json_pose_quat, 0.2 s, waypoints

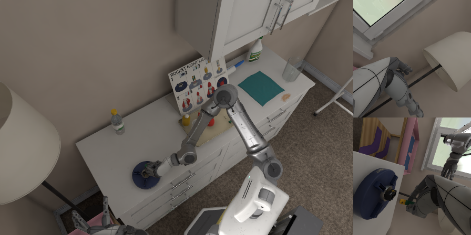R 561 93 122, 87 24 -42, -26 97 1, 0, tips 17 39 134, 21 62 135, 7 49 68, -11 46 60. L 545 407 319, 94 -34 5, -34 -94 -3, 104, tips 9 10 133, 25 -112 135, 7 -113 135, -11 -113 131. Base. Camera 139 393 1333, 35 -43 -83, -76 -65 2
{"right": {"position": [0.561, 0.093, 0.122], "rotation": [0.532, -0.108, 0.837, 0.074], "gripper": 0.000, "thumb": [0.017, 0.039, 0.134], "index": [0.021, 0.062, 0.135], "middle": [0.007, 0.049, 0.068], "ring": [-0.011, 0.046, 0.060]}, "left": {"position": [0.545, 0.407, 0.319], "rotation": [0.116, 0.677, -0.131, 0.715], "gripper": 0.104, "thumb": [0.009, 0.010, 0.133], "index": [0.025, -0.112, 0.135], "middle": [0.007, -0.113, 0.135], "ring": [-0.011, -0.113, 0.131]}, "base": [0.000, 0.000, 0.000]}

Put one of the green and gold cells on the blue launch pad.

{"right": {"position": [0.562, 0.095, 0.106], "rotation": [0.539, -0.104, 0.833, 0.071], "thumb": [0.023, 0.061, 0.125], "index": [0.022, 0.039, 0.125], "middle": [0.007, 0.048, 0.068]}, "left": {"position": [0.545, 0.406, 0.320], "rotation": [0.116, 0.676, -0.132, 0.715]}}
